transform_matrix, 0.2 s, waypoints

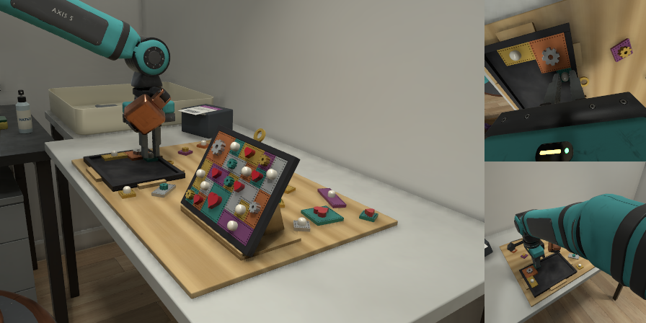R 533 -110 36, 0 0 -100, 98 -20 0, 18. Camera -31 -959 354, 68 66 -32, 70 -71 3
matrix: 0.197 0.980 -0.001 0.533 0.980 -0.197 -0.001 -0.110 -0.002 0.000 -1.000 0.036; gripper: 0.018

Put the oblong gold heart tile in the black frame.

matrix: 0.196 0.981 0.002 0.532 0.981 -0.196 -0.001 -0.110 -0.001 0.002 -1.000 0.036; gripper: 0.028
